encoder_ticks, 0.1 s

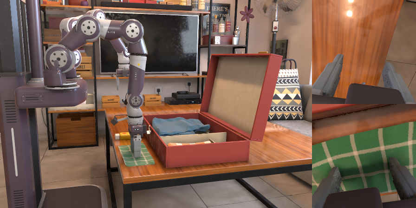R joints 2 44 36 105 0 -5 -2, 346 -200 19, 0 0 -100, -1 -100 0, 84. L joints 34 10 46 84 1 40 -125, 376 399 217, 0 -1 -100, -100 2 0, 70. Torso joints 537. Base. Camera 171 -1273 423, 24 95 -18, 97 -24 0
2073,2550,2460,3238,2050,1991,2029,84,2434,2159,2572,3005,2054,2505,620,70,537,0,0,2048

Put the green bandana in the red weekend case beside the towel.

2072,2559,2462,3231,2051,1987,2030,84,2434,2159,2572,3005,2054,2505,620,70,537,0,0,2048
